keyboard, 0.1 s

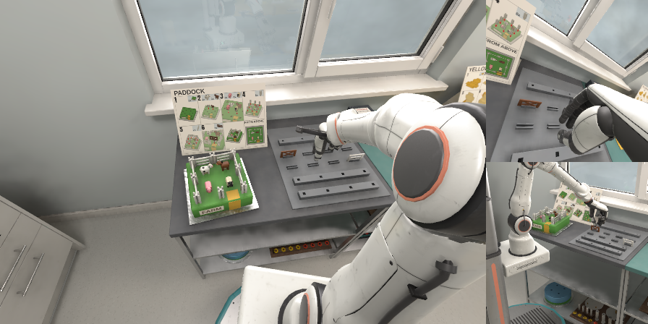R 303 615 568, 1 100 2, 36 -3 93, 12, tips 21 50 176, 34 83 178, 9 83 178, -14 57 94, -30 56 85. Base. Camera 744, 0 76 65, 100 0 0

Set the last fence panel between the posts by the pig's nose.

> d8 f2 w3 q1 x1
